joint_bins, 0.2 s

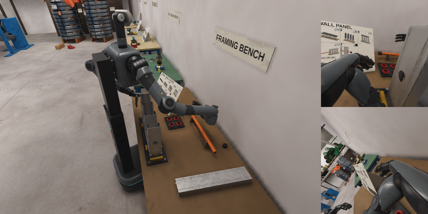R joints 10 49 -9 63 132 -94 -11, 430 -316 239, -52 85 -8, 85 51 -15, 96, tips 17 -18 119, 30 111 121, 6 112 122, -19 112 118. L joints -53 43 -44 127 23 4 22, 169 45 146, 4 -75 -67, -99 8 -15, 96, tips 17 18 119, 30 -111 121, 6 -112 122, -18 -112 118. Torso joints 809. Base. Camera -266 -1155 984, 37 73 -57, 88 -47 -3

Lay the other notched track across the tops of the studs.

116 140 132 139 124 147 141 255 128 128 128 128 128 128 128 128 128 128 128 128 128 128 128 128 128 128 128 255 128 128 128 128 128 128 128 128 128 128 128 128 128 128 128 128
